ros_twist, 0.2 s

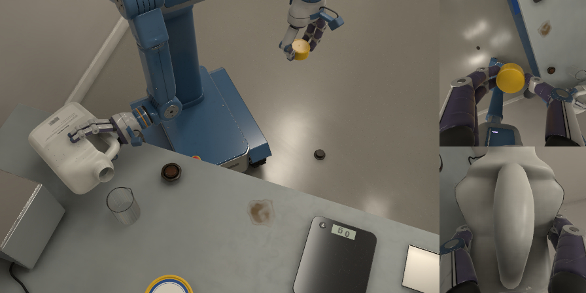R 493 -427 1048, 16 -99 -6, -22 -10 97, 113, tips 0 -70 145, 12 61 149, -12 59 148. L 596 104 1264, 4 -7 -100, 31 -95 8, 37, tips 0 25 145, 12 -28 146, -12 -30 146. Camera 1166 -308 2036, -47 17 -87, 41 91 -5

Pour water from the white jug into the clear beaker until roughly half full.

right_twist: {linear: {x: -0.006, y: -0.004, z: -0.030}, angular: {x: -0.10, y: 0.27, z: -0.01}}
right_gripper: {position: 0.098}
right_thumb: {thumb_x: 0.000, thumb_y: 0.000, thumb_z: 0.000}
right_index: {index_x: 0.000, index_y: 0.000, index_z: 0.000}
right_middle: {middle_x: 0.000, middle_y: 0.000, middle_z: 0.000}
left_twist: {linear: {x: 0.000, y: 0.000, z: 0.000}, angular: {x: 0.00, y: 0.00, z: 0.00}}
left_gripper: {position: 0.022}
left_thumb: {thumb_x: 0.000, thumb_y: 0.000, thumb_z: 0.000}
left_index: {index_x: 0.000, index_y: 0.000, index_z: 0.000}
left_middle: {middle_x: 0.000, middle_y: 0.000, middle_z: 0.000}
